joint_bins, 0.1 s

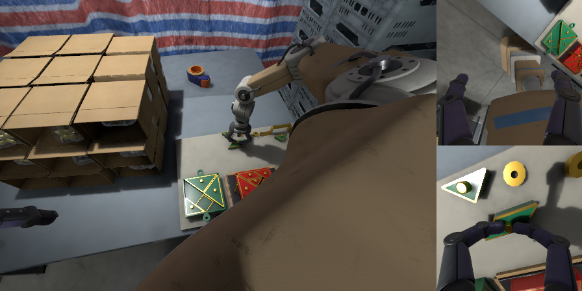R joints 58 58 -103 76 -46 -7 -103, 312 -472 40, 1 0 -100, -86 -50 -1, 10, tips 0 -14 130, 0 12 130. L joints 134 18 -84 120 -83 45 -72, 254 128 503, 0 0 -100, 0 -100 0, 126, tips 0 75 146, 0 -74 147. Torso joints 623. Base. Head -48 56. Camera 63 -55 730, 37 -42 -83, -74 -67 0

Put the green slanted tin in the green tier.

128 128 128 128 128 128 128 0 128 128 128 128 128 128 128 128 128 128 128 128 128 255 128 128 128 128 128 128 128 128 128 128 128 128
